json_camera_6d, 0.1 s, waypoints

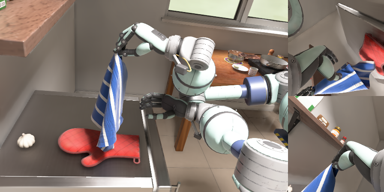R -68 -126 624, -81 31 50, -47 -85 -24, 0, tips 15 40 125, 22 50 126, 5 48 125, -12 47 122. L 8 51 774, -93 14 -33, 35 52 -77, 42, tips 15 -18 124, 21 -75 125, 4 -75 126, -13 -75 122. Camera 614, 15 -85 -51
{"right": {"position": [-0.068, -0.126, 0.624], "rotation": [-0.354, 0.432, -0.830, -0.473, -0.848, -0.239], "gripper": 0.000, "thumb": [0.015, 0.040, 0.125], "index": [0.022, 0.050, 0.126], "middle": [0.005, 0.048, 0.125], "ring": [-0.012, 0.047, 0.122]}, "left": {"position": [0.008, 0.051, 0.774], "rotation": [-0.067, 0.840, 0.539, 0.354, 0.525, -0.774], "gripper": 0.042, "thumb": [0.015, -0.018, 0.124], "index": [0.021, -0.075, 0.125], "middle": [0.004, -0.075, 0.126], "ring": [-0.013, -0.075, 0.122]}}

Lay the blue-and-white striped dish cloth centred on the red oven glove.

{"right": {"position": [-0.068, -0.127, 0.625], "rotation": [-0.355, 0.431, -0.830, -0.473, -0.848, -0.238], "gripper": 0.000, "thumb": [0.022, 0.082, 0.099], "index": [0.018, 0.023, 0.111], "middle": [0.005, 0.035, 0.117], "ring": [-0.012, 0.047, 0.122]}, "left": {"position": [0.005, 0.052, 0.775], "rotation": [-0.066, 0.840, 0.538, 0.354, 0.524, -0.775], "gripper": 0.042, "thumb": [0.015, -0.018, 0.125], "index": [0.021, -0.075, 0.125], "middle": [0.004, -0.075, 0.126], "ring": [-0.013, -0.075, 0.122]}}
